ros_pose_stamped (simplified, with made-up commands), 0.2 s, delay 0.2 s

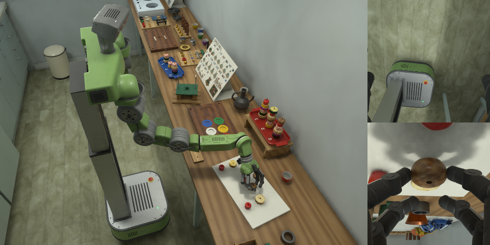R 608 -508 918, 16 -55 -82, 96 27 0, 35, tips 18 -25 146, 18 26 147, -18 19 145, -18 -20 145. L 96 749 1008, 0 0 -100, 100 10 0, 126, tips 18 74 147, 18 -74 147, -18 -74 147, -18 74 147. Base. Camera 40 -1126 2141, 21 67 -71, 96 -29 0
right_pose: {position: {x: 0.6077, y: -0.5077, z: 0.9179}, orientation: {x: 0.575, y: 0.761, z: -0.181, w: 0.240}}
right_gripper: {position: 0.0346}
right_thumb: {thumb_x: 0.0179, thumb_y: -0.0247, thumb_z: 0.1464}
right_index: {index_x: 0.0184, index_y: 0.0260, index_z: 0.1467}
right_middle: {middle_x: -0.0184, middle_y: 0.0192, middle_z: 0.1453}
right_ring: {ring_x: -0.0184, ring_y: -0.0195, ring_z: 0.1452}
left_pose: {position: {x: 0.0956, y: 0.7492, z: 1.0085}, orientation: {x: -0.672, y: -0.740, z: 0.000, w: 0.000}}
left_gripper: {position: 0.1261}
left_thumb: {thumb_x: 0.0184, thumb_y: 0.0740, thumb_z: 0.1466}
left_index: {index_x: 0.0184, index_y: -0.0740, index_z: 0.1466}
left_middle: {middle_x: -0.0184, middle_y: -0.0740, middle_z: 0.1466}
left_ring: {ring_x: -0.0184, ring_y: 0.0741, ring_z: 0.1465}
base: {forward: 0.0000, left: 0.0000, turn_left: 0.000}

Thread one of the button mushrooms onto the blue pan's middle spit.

right_pose: {position: {x: 0.5978, y: -0.4100, z: 0.9832}, orientation: {x: 0.482, y: 0.823, z: -0.153, w: 0.259}}
right_gripper: {position: 0.0198}
right_thumb: {thumb_x: 0.0180, thumb_y: -0.0193, thumb_z: 0.1454}
right_index: {index_x: 0.0184, index_y: 0.0177, index_z: 0.1450}
right_middle: {middle_x: -0.0184, middle_y: 0.0189, middle_z: 0.1452}
right_ring: {ring_x: -0.0184, ring_y: -0.0192, ring_z: 0.1452}
left_pose: {position: {x: 0.0948, y: 0.7500, z: 1.0079}, orientation: {x: -0.672, y: -0.740, z: 0.000, w: 0.000}}
base: {forward: 0.0000, left: 0.0001, turn_left: 0.000}
